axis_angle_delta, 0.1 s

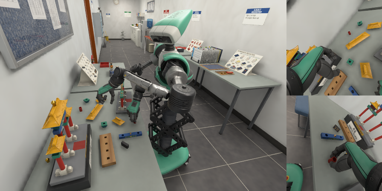R 257 219 31, -1 0 -100, 38 92 0, 13, tips 15 32 124, 24 59 126, 6 62 125, -10 40 60, -21 39 54. L 418 299 224, 0 0 -100, -100 10 0, 37, tips 15 -21 124, 24 -72 125, 7 -73 126, -10 -41 66, -21 -39 59. Base. Camera 191 985 672, 2 -87 -50, -100 -4 3

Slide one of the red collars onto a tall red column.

right position: 0.0 -0.1 0.8; gripper: 0.0; thumb: 0.1 1.0 -0.3; index: -0.1 -0.5 -0.1; middle: 0.0 -0.5 -0.2; ring: 0.0 0.1 -0.3; little: 0.0 0.0 -0.2
left position: 0.0 0.0 0.0; thumb: 0.0 0.0 0.0; index: 0.0 0.0 0.0; middle: 0.0 0.0 0.0; ring: 0.0 0.1 -0.1; little: 0.0 0.0 0.0
base: 0.0 0.0 0.0
